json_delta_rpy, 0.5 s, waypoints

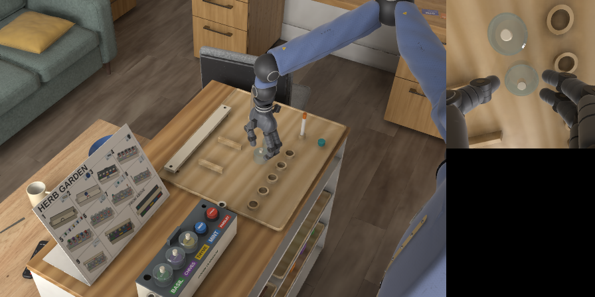R 742 -380 65, -1 0 -100, -95 33 1, 60, tips 0 -42 177, 15 41 179, -15 41 178. Base. Camera 131 930 1407, 37 -63 -68, -86 -51 0

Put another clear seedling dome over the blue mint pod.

{"arm": {"position": {"x": -0.3, "y": 0.1, "z": -22.8}, "rotation": {"roll": 0.1, "pitch": -0.2, "yaw": 0.0}, "grip": 0.22, "thumb": {"thumb_x": 0.0, "thumb_y": 8.5, "thumb_z": 0.1}, "index": {"index_x": 0.0, "index_y": -8.8, "index_z": 0.1}, "middle": {"middle_x": 0.0, "middle_y": -9.6, "middle_z": 0.1}}, "base": {"forward": 0.0, "left": 0.1, "turn_left": 0.0}}
